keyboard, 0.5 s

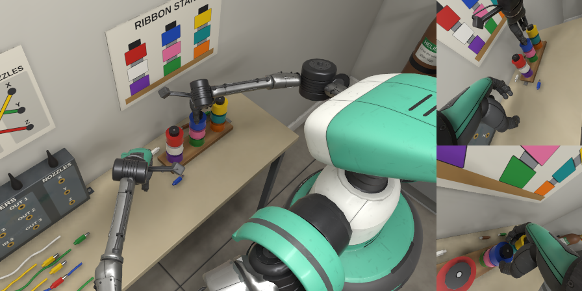R -5 918 819, 1 100 0, 5 0 100, 46, tips 15 16 124, 24 77 125, 6 77 125, -10 41 65, -21 39 59. L -136 893 558, 0 100 1, 9 1 -100, 47, tips 15 -16 124, 24 -77 125, 6 -78 126, -10 -41 66, -21 -39 59. Base. Camera 1081, 5 80 60, 100 -7 0

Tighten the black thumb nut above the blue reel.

R> d16 r40 w7 q1 L> x1
